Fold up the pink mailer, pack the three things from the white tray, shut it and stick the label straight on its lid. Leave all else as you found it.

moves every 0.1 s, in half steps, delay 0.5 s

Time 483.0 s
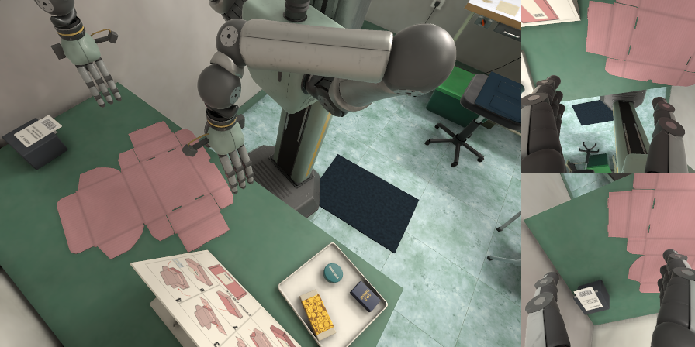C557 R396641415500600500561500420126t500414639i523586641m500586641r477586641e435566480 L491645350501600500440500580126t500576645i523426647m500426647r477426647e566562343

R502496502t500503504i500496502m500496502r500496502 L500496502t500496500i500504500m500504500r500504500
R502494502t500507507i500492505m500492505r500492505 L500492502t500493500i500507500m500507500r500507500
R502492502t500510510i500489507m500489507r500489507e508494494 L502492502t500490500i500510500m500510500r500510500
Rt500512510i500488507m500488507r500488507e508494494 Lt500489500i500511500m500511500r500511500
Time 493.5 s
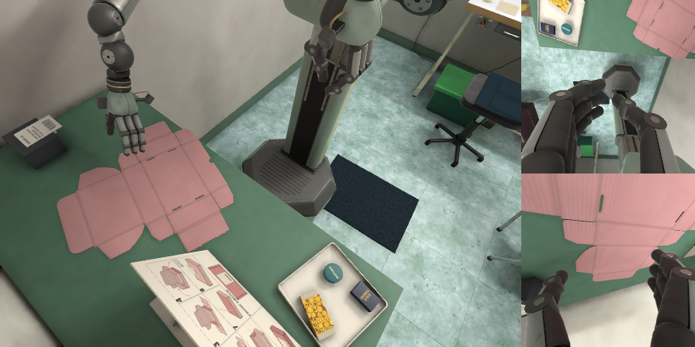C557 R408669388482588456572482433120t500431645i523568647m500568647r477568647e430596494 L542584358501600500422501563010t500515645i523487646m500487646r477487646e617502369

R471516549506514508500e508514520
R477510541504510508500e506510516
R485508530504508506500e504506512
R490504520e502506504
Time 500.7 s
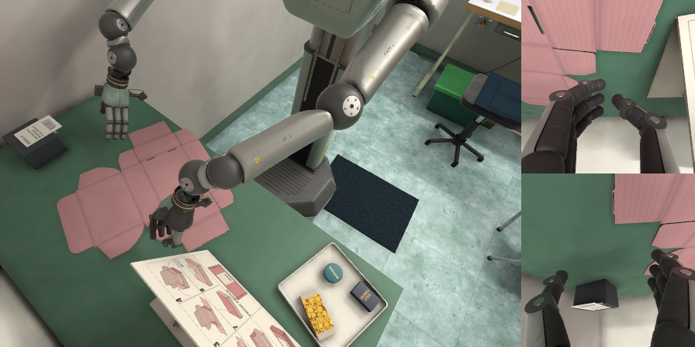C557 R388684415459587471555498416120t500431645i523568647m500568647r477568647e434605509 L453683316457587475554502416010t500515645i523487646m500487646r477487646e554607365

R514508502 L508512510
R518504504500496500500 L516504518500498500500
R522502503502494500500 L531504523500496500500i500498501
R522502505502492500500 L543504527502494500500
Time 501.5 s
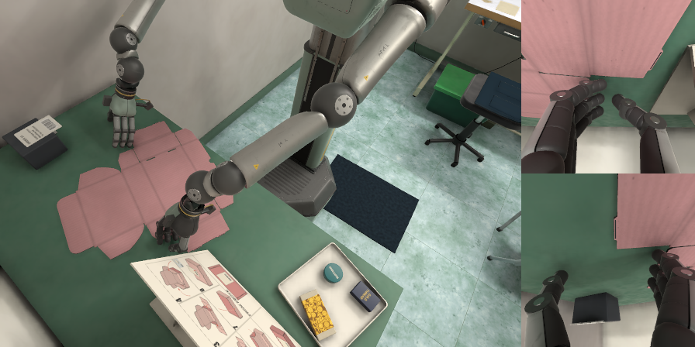C557 R390693415459586471554498416120t500431645i523569646m500568647r477568647e435609509 L455693317457586474554501416010t500515645i523489646m500487646r477487646e554610368

R520500506502488502500 L555506531500490498500
R520500504502488502500i500497501 L555506531500488500500
R520502504502488500500 L555506531502488500500
R520502504502488500500 L555506533502490498500i500497501
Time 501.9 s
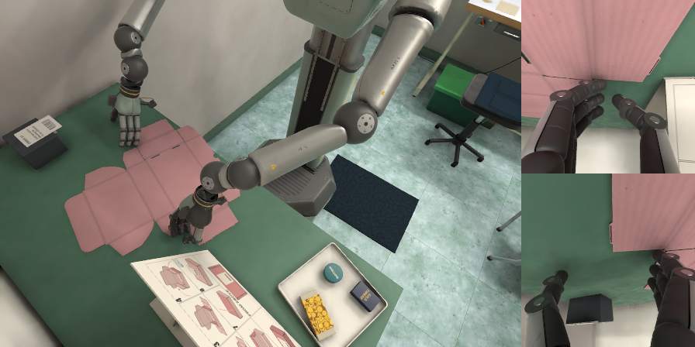C557 R394693416461586468561498421120t500431645i523569646m500568647r477568647e435608512 L465693324459586471560502420010t500515645i523488646m500487646r477487646e572622364

R520502504502488502500 L555506533500490498500
R522502503502488502500 L553508533500490498500
R522502503502488500500 L553508533500490498500
R520502504502490500500 L555508535500490498500
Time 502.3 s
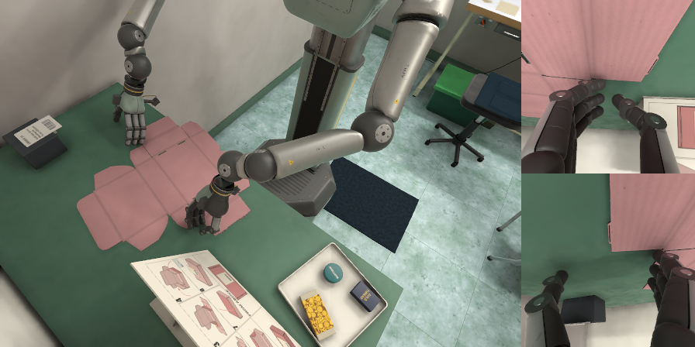C557 R398693416463586465566498425119t500431645i523568647m500568647r477568647e435607514 L475693329461586468566502424010t500515645i523487646m500487646r477487646e581626364

R520502504502490502500 L553508533500490498500
R518502502502492502500 L547508529500490498500
R514502502502492502500 L539508523500492498500
R512502502i500499500 L528508517i500499501
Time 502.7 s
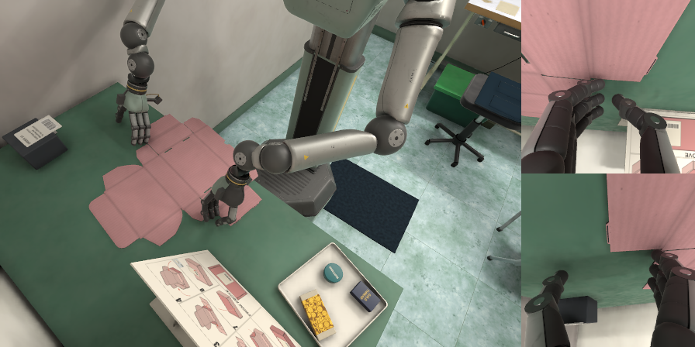C557 R401693417466586462572498431120t500431645i523568647m500568647r477568647e435606516 L485693336463586465571502430010t500515645i523486647m500487646r477487646e591631366

R510502502502496500500 L520508512498498498500
L514508506i500500501
hold
Ri500500501
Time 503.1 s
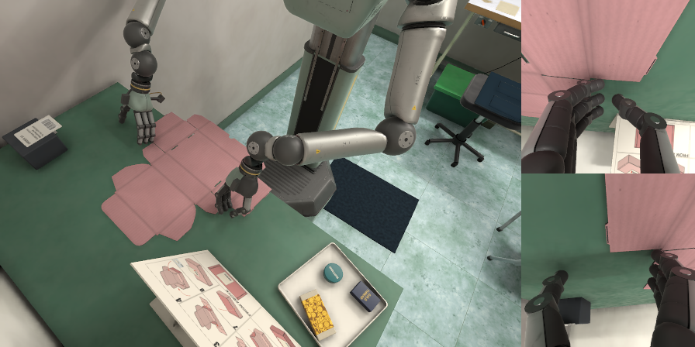C557 R405693417469586460577498436120t500431645i523567647m500568647r477568647e435605518 L495693343466586463577503436010t500515645i523486646m500487646r477487646e601635370

Ri500500501
R504500500 L508506502t500502499i500499501m500498500r500498500
R504494500i500500499 L508500500t500505499i500495501m500495500r500495500
R506484496i500500499 L506490502500502498500t500508500i500490501m500491500r500491500
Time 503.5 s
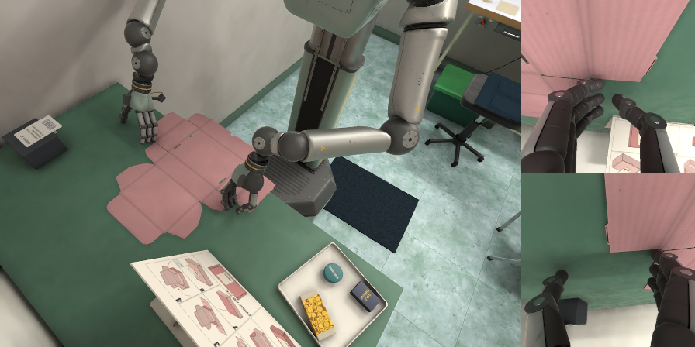C557 R406693417470587460578498437120t500431645i523567647m500568647r477568647e435605518 L498693345467586462578502438010t500515645i523486647m500487646r477487646e603635370

R518470486506500498500 L500474518496510494500t500511500i500486500m500489500r500489500
R537464477514500492500i500501500 L497464542490518490500t500510500m500491500r500491500
R567476466522500483500 L498474572486530482500t500507500i500495499m500494500r500494500
R589492458530500479500e497518386 L498490596481540476500i500500499
R597500456533500477500e503514366 L498498606479544474500
R601500454533500475500e507496356 L499500608479546474500i500501500
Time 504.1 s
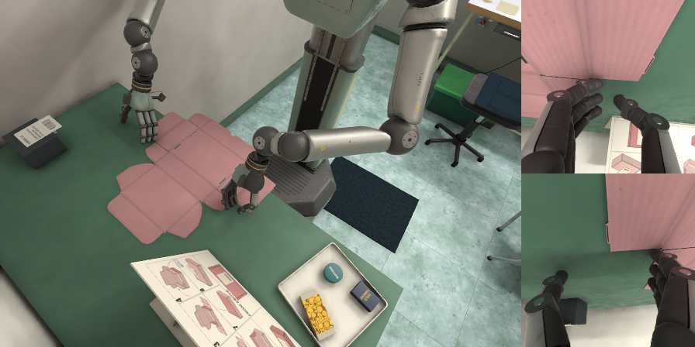C557 R406691417471587461578498438120t500431645i523567647m500568647r477568647e435605517 L498692346468587462577501437020t500519645i523480648m500482646r477482646e602636372

R597504458533500475500e509476360 L498502606479544476500
R589506460530500479500e515468368 L499504610479544474500e470528567
R559516475520500488500e516476408 L499506610481544472500
R532526489510500494500e511486450 L499508610481544472500
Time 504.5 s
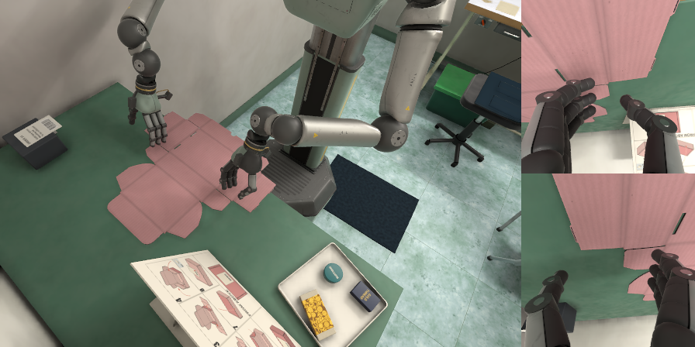C557 R421687409482595476578499438120t500431645i523568647m500568647r477568647e434608496 L497687362470586460558483420035t500527645i523473647m500474647r477474647e595640378

R514530498e507496476 L499512608479544474500e469512547
R508526498e506500486 L499516608481544474500e469508543
R504518498e504498490 L498516606481542472500e465504545
R504516502e502498492 L498518600483540474500e461500541
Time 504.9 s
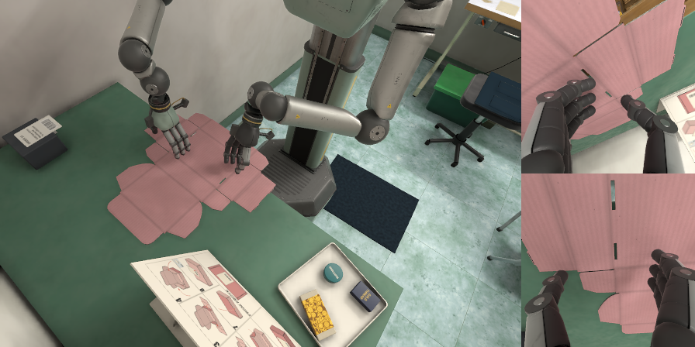C557 R439689402496600496578500437120t500431645i523568647m500568647r477568647e436604475 L496688382472586457528464411036t500528645i523474647m500474647r477474647e590645388

L496530566488530480500
L489538528494518488500
L478528491498508496500
L473506469
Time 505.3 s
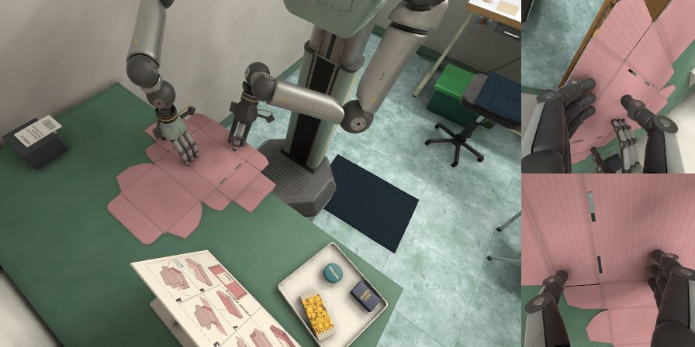C557 R443694400499600500578500437120t500430645i523568647m500568646r477568646e437601468 L495691409474585453485449415036t500528645i523474647m500474647r477474647e581649403

Rt500501501 L477478473502504500500
L486458484502508500500
L488450484500514500500
L481448478500518500500e510502494
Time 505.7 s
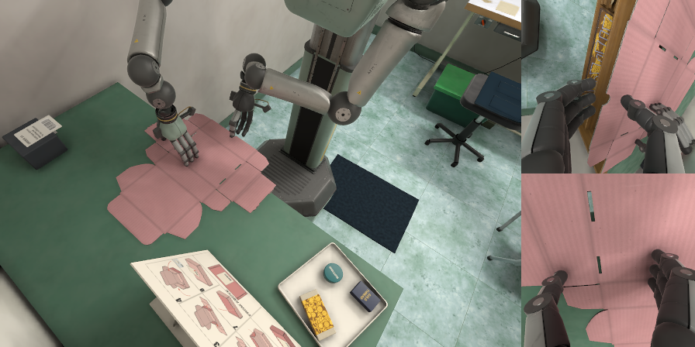C557 R443694400499600500578500437120t500430644i523568647m500568646r477568646e437600468 L494696421476584451463445425036t500528645i523474647m500474647r477474647e575647405

R504518504 L473454469500518502500r500504499e502496482
L467464461500516502500i500503499r500505499e489490476
L463480457500512502500m500505499r500507499e479482466
Rt500502501 L463494455500508502500i500504499r500508499e473472453
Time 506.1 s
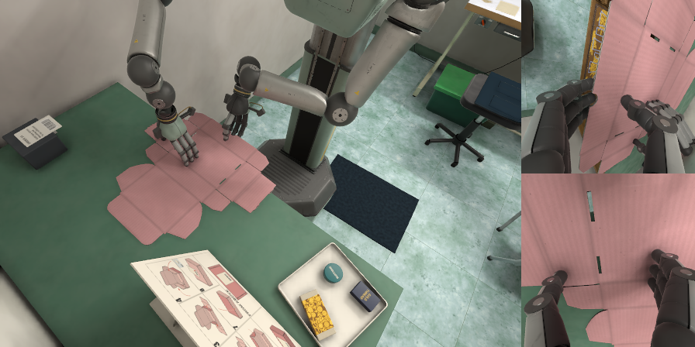C557 R443694400499600500578500437120t500430645i523568647m500568647r477568647e437600468 L489692416474584452459446427036t500528645i523473647m500474647r477471647e574646404

L467508459m500505500
Rt500503501 L473518465500502500500i500503500m500504500r500506500
L483518472
L492512480498498500500i500499501
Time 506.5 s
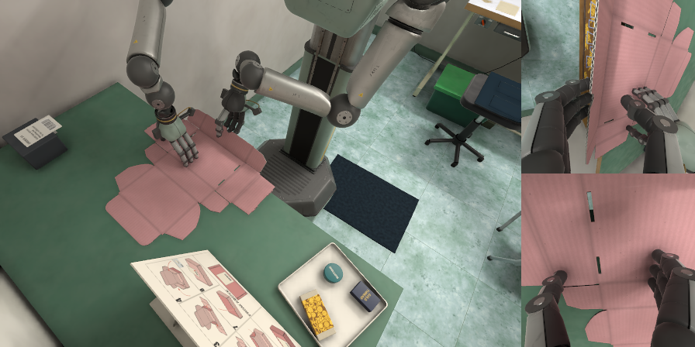C557 R443694399499600500577500437121t500429645i523568646m500568646r477568646e437600467 L483684410468584457449446433039t500528645i523472647m500471647r477470647e572645400

Lm500501500r500502500
Rt500503501
L506498500502498498500i500499500m500499500
Rt500504501 L510494508506498496500r500501500
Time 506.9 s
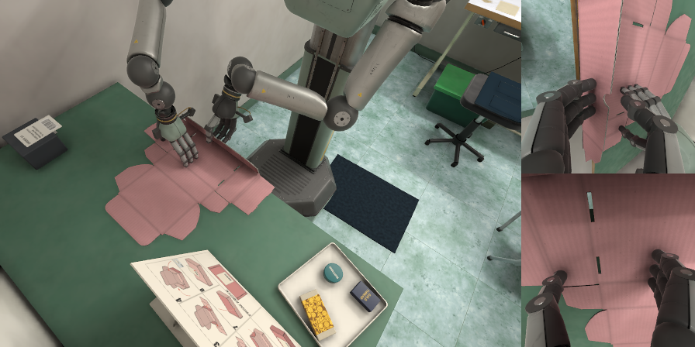C557 R443694399499600499577500437121t500429645i523568646m500568646r477568646e437600467 L477686403466584459447446435034t500528645i523476646m500476646r477476646e567639391

Ri500499501 L519490522510500492500e524538567
Rr500499501 L527490529514500488500m500499500e532544593
L533506533516498486500m500499500r500500501e530534587
Ri500498501m500499501 L531522531516498486500e519520562
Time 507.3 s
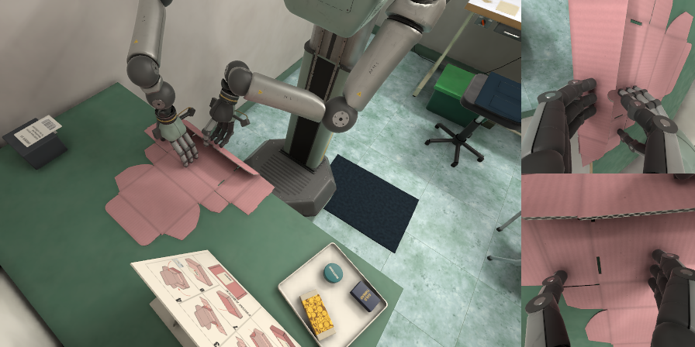C557 R443694399499600500577500437121t500430645i523569646m500568646r477568646e437600467 L476686402466584458447446435034t500528645i523475647m500476646r477476646e567639391

L523530523510500490500r500499500e511508528
L512528512506500496500r500498500
Rr500498500 L506518504
L502506500
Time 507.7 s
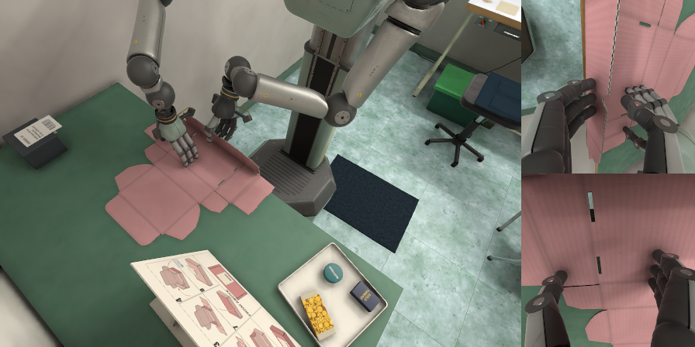C557 R443694399499600500577500437121t500430645i523569647m500568646r477569647e437600467 L480685407473590467443457430035t500528645i523474647m500475646r477476646e573647409

Ri500497500
Rt500505501r500498500
hold
Rt500505502
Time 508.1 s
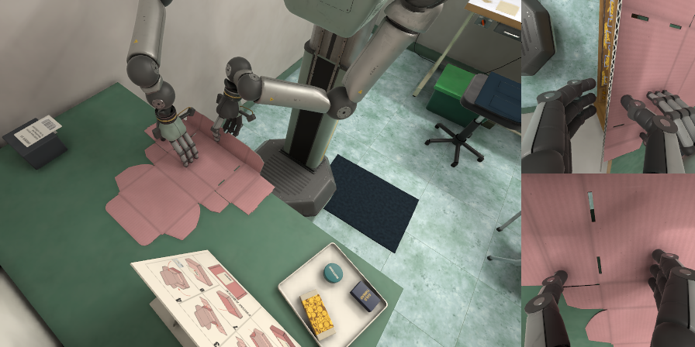C557 R443694399499600499578500437121t500430645i523569647m500568647r477569647e437600468 L484690411478594473441465427035t500528645i523474647m500475646r477475647e575649412

L500500500
Ri500498501r500499501 L500500498
L500500498
hold
Rt500505502m500498500
hold
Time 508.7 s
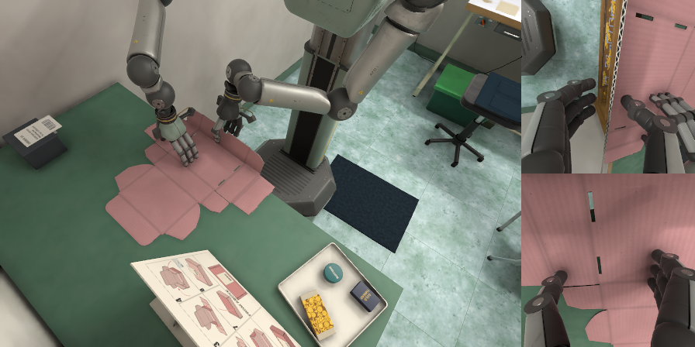C557 R443694399499600499578500437121t500430645i523568646m500568647r477567646e437600468 L484691411478594473441465427035t500528645i523474647m500475646r477474647e575648411

R504512508t500505500i500496500m500497500r500497500 L500500502t500497500i500504500m500503500r500504500
R502504510t500508500i500493500m500494500r500493500e498496500 L494500504502502504500t500495500i500505500m500504500r500506500
R498484514502500498500t500511500i500489500m500491500r500490500e488476506 L484500508504506512500i500505500m500504500
R494458518500502498500t500512500i500487500m500488500r500487500e478456513 L476502513504508518500t500495500i500505500m500504500r500506500
R493440528498502498500t500509500i500488500m500488500r500488500e469436529 L472502517507510522500t500495500i500505500m500504500r500506500
R495438552500500494500t500506500i500488500m500488500r500489500e465428543 L472504519509510524500t500495500i500505500m500504500r500506500
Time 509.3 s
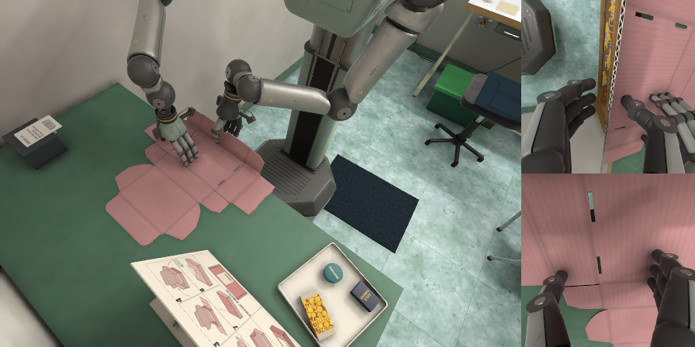C557 R443694399499600499578500437120t500430645i523568647m500568647r477567647e437600468 L484692411478594473441465427035t500528645i523474647m500475646r477474647e574648411

R500446576502500492500t500505500i500489500m500488500r500489500e465428559 L478504517508508520500t500495500i500505500m500504500r500506500
R504458590504500490500t500505500i500488500m500488500r500488500e474446565 L486502510506506514500t500495500i500505500m500504500r500506500
R506466600506500490500t500507500i500488500m500488500r500488500e480462580 L492500506502504508500t500495500i500505500m500504500r500506500
R508468602506500488500t500509500i500489500m500488500r500489500e486474584 Lt500495500i500505500m500504500r500506500
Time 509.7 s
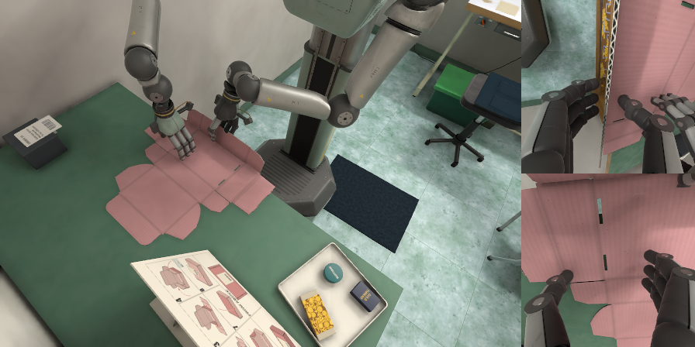C557 R442687403500600499577499436097t500442645i523554646m500556646r477555646e432592471 L478692414466591478442461429025t500522645i523480647m500480646r477482647e574644397

R518476598508500486500t500510500i500495500m500495500r500495500e492474572 Lt500495500i500505500m500504500r500506499
R538486591508500484500t500511500i500496500m500495500r500495500e497484562 Lt500495500i500505500m500504500r500506499
R552500583510500482500t500510500e501498554 Lt500495500i500506500m500504500
R556514575510498482500t500510500e503510544 Lt500495500i500506500m500504500
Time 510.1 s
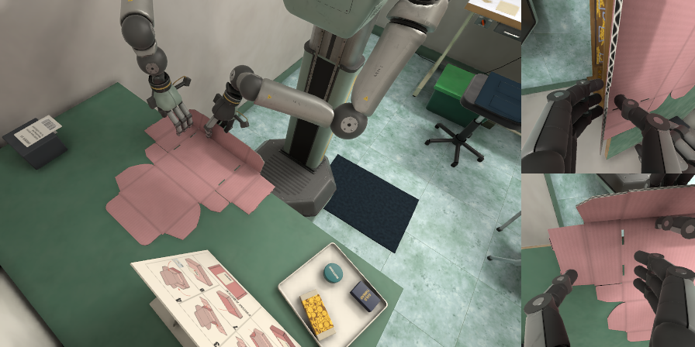C557 R442678422507600501577495436078t500447645i523541646m500542646r477542647e426579487 L474693417456588483443457430015t500517645i523486647m500484646r477488647e573638385

R547532555508498486500t500509498i500494499m500494499r500494499e503514522 Lt500501500m500505500r500500499
R527550527504500492500t500501500i500499500m500499500r500499500 Lt500501500i500501500
R510552508t500501500r500501500 Li500501499m500505500
R504538500t500500501i500502501 Lt500494497i500504498m500501499r500502499
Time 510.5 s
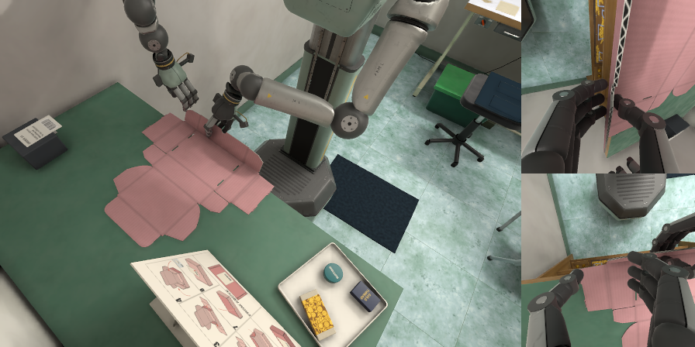C557 R447675440517598506576491436062t500456645i523535646m500536646r477536647e425575500 L474693417456588483443457430007t500512645i523491647m500488646r477493647e573638384

R504520498t500501500 Lt500484493i500509496m500506497r500508497
R504506500i500501500m500501500 Lt500475487i500514494m500510495r500512495
Rt500501500 Lt500474486i500516493m500512494r500514494
hold
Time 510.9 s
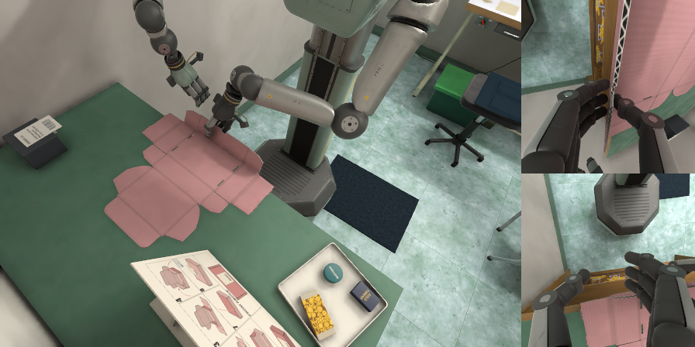C557 R455683450525596510575487436051t500463645i523532646m500532646r477532646e425578506 L474693417456588483443457430002t500513645i523494648m500493646r477493646e573638384

Lt500476486
Lr500514493
R498500496498500500500
R492500488496500500500
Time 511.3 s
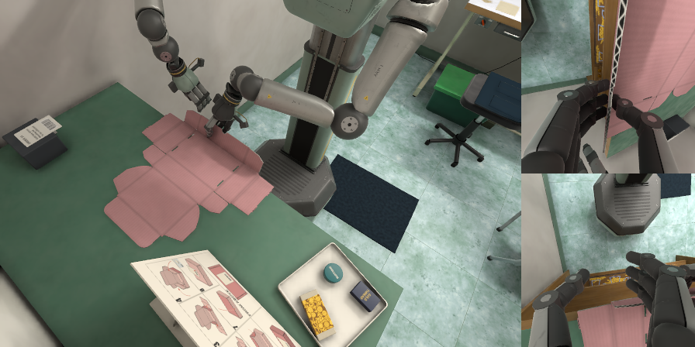C557 R455687450525596510575487436052t500464645i523534647m500533646r477534646e426581504 L474693416456588483443457430000t500509644i523495647m500494646r477494646e573638384

R483500476492500502500 L502498500502500500500
R473500461486500504500
R469502451482500506500 L504498502502500500500
R473502445478502507500 L504498504504500498500
R481500442478502507500 L506498506504502498500i500519491r500510495
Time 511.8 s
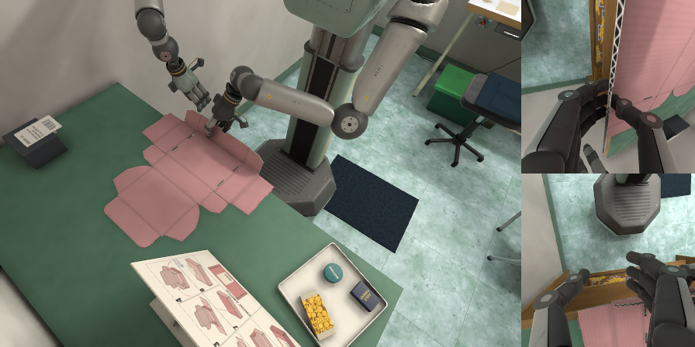C557 R455687449526596509575486436052t500464645i523534646m500534646r477534646e426581504 L474693416456588483443457430000t500509644i523495647m500494646r477494646e573638384

R489498442480502506500 L506498506504502498500
R503498446486502504500 L504498502504502498500
R513496454492502502500 L504498500504500498500
R515494462 L504498504504500498500
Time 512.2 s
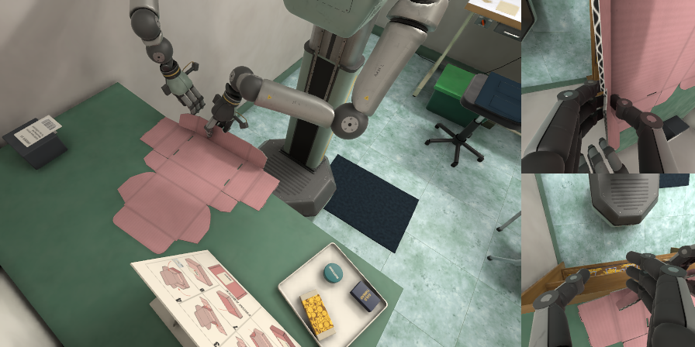C557 R450688442523597501576482438052t500464645i523534646m500534646r477534646e426581504 L474693416456588483443458429000t500510644i523493648m500494646r477497645e573639385

R513496474i500504501e499500470 L502496504504500498500
R510498488e500498482 L502496502504500498500
Ri500504501e500498492
R500494502 Lt500476486i500516492r500513494
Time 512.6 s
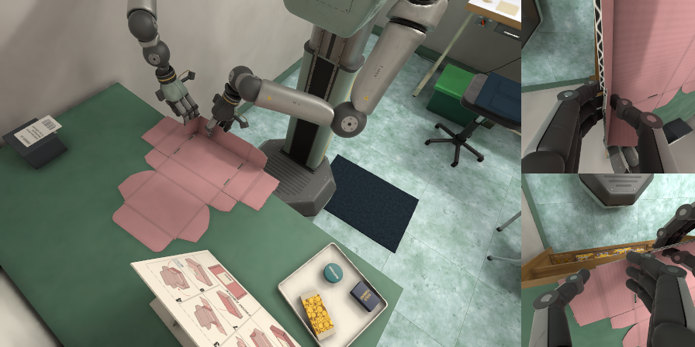C557 R447688428520597486576476440052t500464645i523531646m500534646r477534646e426583502 L474693416459590486442462428000t500509644i523494647m500494646r477496645e574641388

R492484502i500503500 L502498500
R480470504
R466450505 L502502498
R454436505500504498500 L502504500498500500500
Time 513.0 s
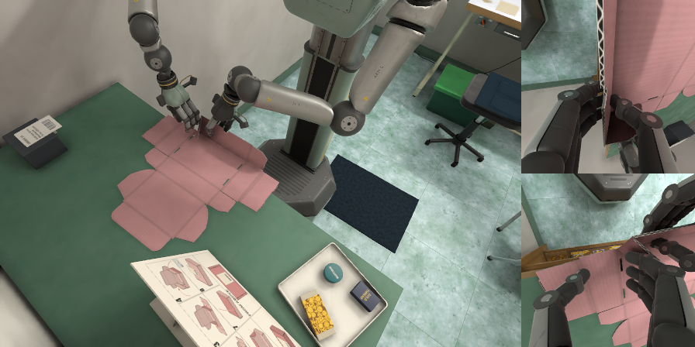C557 R449687423519597485576476440052t500464645i523533647m500534646r477534646e426583498 L475693417460591489442465427000t500509644i523495647m500494646r477495646e574642391

R446432505500510492500i500499500 L502508500496500502500
R450446503500520482500 L504514500496500504500
R460468497499534470500 L504516498496500504500
R468486495499544460500 L502518496494500504500
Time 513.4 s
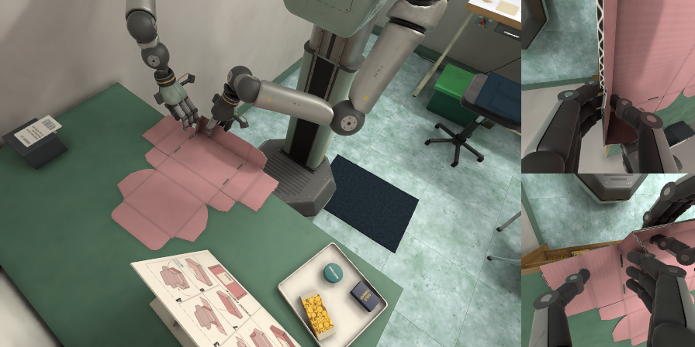C557 R445683424519597485576476440052t500464645i523535647m500534646r477534646e425580501 L475693417460591489442465427000t500509644i523494647m500494646r477495646e574641390

R472494495499548458500 L500518496494500504500t500477487r500515493
R474496495499548460500 L500516494494498504500
R476496495499546460500 L500516494494498504500
R478496495499546458500 L500516492494500504500
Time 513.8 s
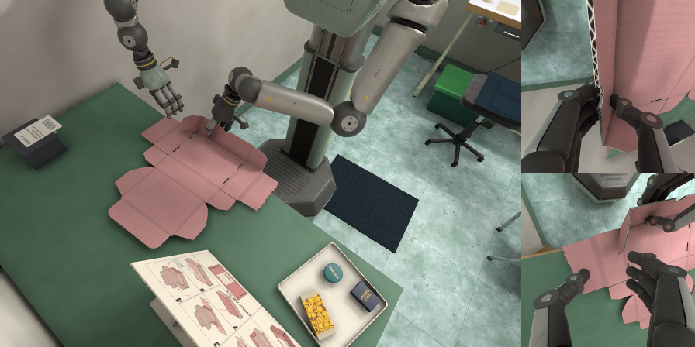C557 R436671425525595483569470434052t500464645i523535647m500534646r477534646e425576505 L475694417459590487442463428000t500509644i523495647m500494646r477495646e574640388

R478496495499546460500 L498514490496500504500
R478498495501546460500 L498512490496498502500
R480498494503546460500 L500510492
R482498494505544458500e506522510 L500508492498498500500
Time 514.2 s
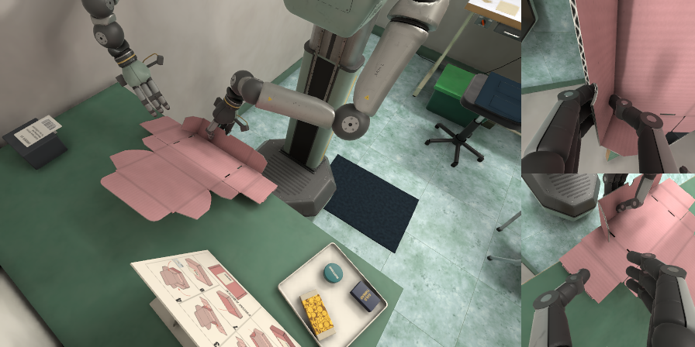C557 R429669423544585470531455416052t500464645i523535647m500534646r477534646e426579508 L474697417456588483443458429000t500509644i523494647m500494646r477494646e574637382

R486498492511542458500 Lt500478488i500518491r500516492
R490500490517538456500
R494502486523534453500
R496504486527530453500
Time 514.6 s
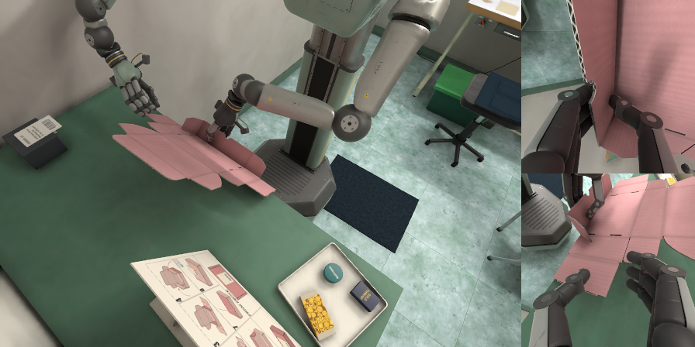C557 R423668421556567451480453414052t500464645i523535647m500534646r477534646e427586511 L474700416453586480445454431000t500508644i523494647m500493646r477494646e572634378

R498504484529528455500
R498504484529528455500
R500506486531526453500
R500504486531526453500
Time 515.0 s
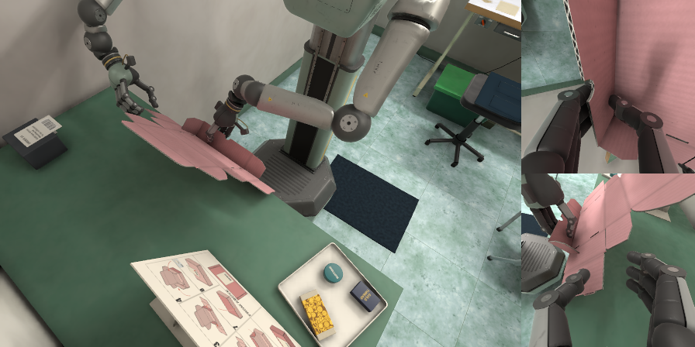C557 R420668419558555440446471421052t500464645i523535647m500534646r477534646e428590511 L474700416452586480445453431000t500508644i523494648m500493646r477494646e572634378

R498502486527524457500
R500504490523520465500
R502502492515514476500 Lt500479489i500518490r500517491
R502498496510508488500
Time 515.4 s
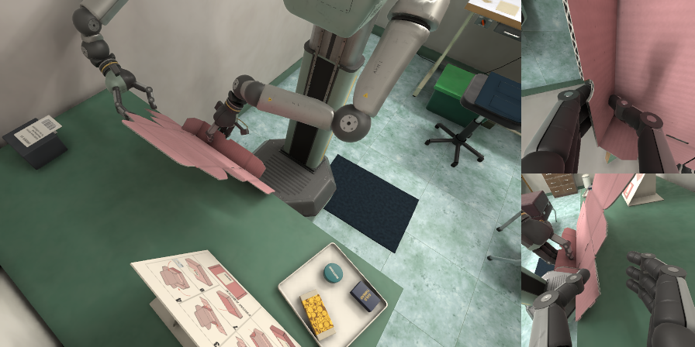C557 R419669416562547437426510434052t500464645i523535647m500534646r477534646e429595503 L474700416452586480445453431000t500508644i523494648m500493646r477494646e572634378

R504498498504504496500
R504498500
hold
hold
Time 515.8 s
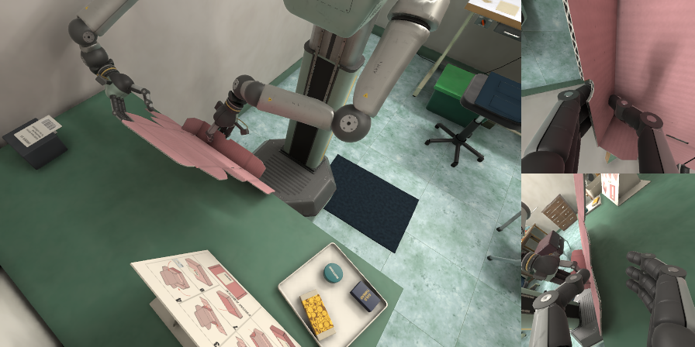C557 R418670413565540435425549455052t500464645i523535647m500534646r477534646e431599491 L474701416452586480445453431000t500508644i523494648m500493646r477494646e572634378

hold
hold
R506498500
hold
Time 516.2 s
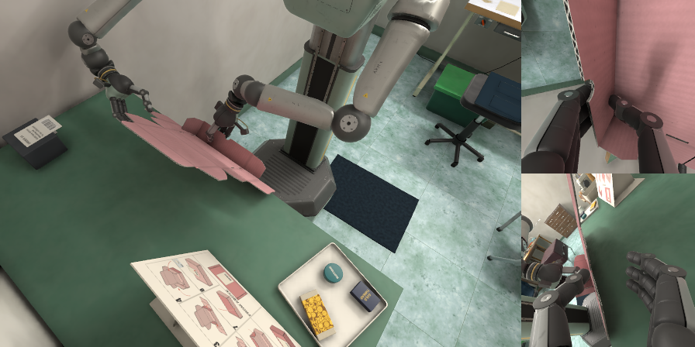C557 R418670412564539434426553459052t500464645i523535647m500534646r477534646e431599491 L474700416452586480445453431000t500508644i523494647m500493646r477494646e572634378

hold
R504498500
hold
R506496498t500502500i500498500m500499500r500498500
R512490494498496500500t500505500i500495500m500495500r500495500
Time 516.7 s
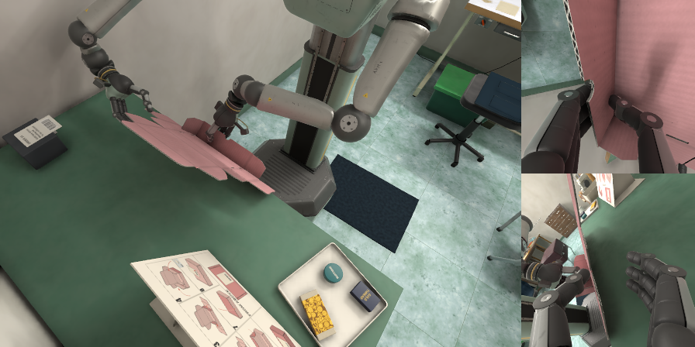C557 R418670413564539434426553459052t500464645i523535647m500534646r477534646e431599491 L474700416452586480445453431000t500508644i523494647m500493646r477494646e572634378

R522480487496490502500t500505500i500494500 Lt500480490i500519490m500513494
R537466473494482506500t500505500i500494500m500495500r500495500
R553458463492480506500t500505500i500494500m500495500r500495500
R569474454492488502500t500506499i500494499m500495500r500495500e502512516
R577496450494498498500i500494499m500495500r500495500e513538532
R577506452494504494500t500505500i500494500m500495500r500495500
